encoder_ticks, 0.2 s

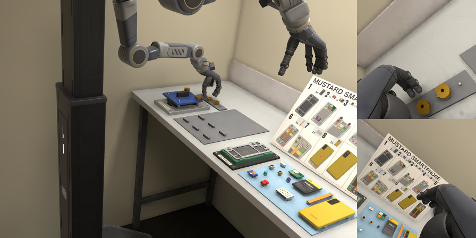R joints -6 102 87 118 -67 -100 -110, 355 -416 381, 0 0 -100, 100 0 0, 96, tips 15 -12 123, 21 106 124, 4 106 125, -13 107 122, -28 104 102. L joints -3 18 10 66 -1 -47 -4, 569 221 36, 0 0 -100, -100 -4 0, 42, tips 15 -18 124, 23 -75 126, 6 -75 125, -10 -40 66, -21 -40 59. Torso joints 752. Base. Camera -490 -1119 679, 51 75 -42, 85 -51 10
1982,3210,3041,3391,1280,906,796,96,15,-12,123,21,106,124,4,106,125,-13,107,122,-28,104,102,2010,2252,2156,2801,2042,1516,2003,42,15,-18,124,23,-75,126,6,-75,125,-10,-40,66,-21,-40,59,752,0,0,2048

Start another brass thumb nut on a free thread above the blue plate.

1982,3210,3041,3391,1280,906,797,96,15,-12,123,21,106,124,4,106,125,-13,107,122,-28,104,102,2013,2254,2157,2780,2044,1535,1998,25,15,-30,124,23,-62,126,6,-63,125,-10,-40,66,-21,-40,59,752,0,0,2048
